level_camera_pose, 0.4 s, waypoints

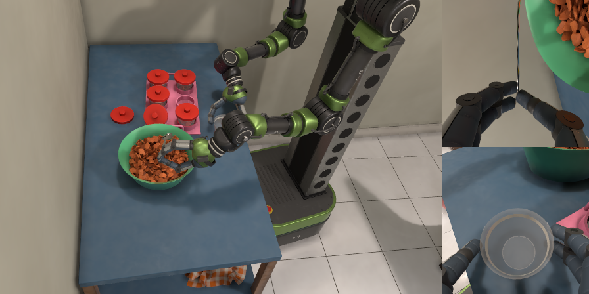R 125 1012 1011, -25 64 -73, -94 1 33, 87, tips 0 -52 146, 12 52 147, -12 52 147. L -73 880 725, -98 18 -7, 20 91 -37, 0, tips 0 9 144, 12 -5 146, -12 -6 146. Base. Camera 1839, 8 75 66, 99 -11 0
R531753503475564427406501533087t500500500i500500500m500500500 L482720431402518493520591463000t500500500i500500500m500500500 B500500500

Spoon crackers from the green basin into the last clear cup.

R531754503475564428406501533079t500504500i500495500m500495500 L482720431402519493520591463000t500474484i500520488m500523486
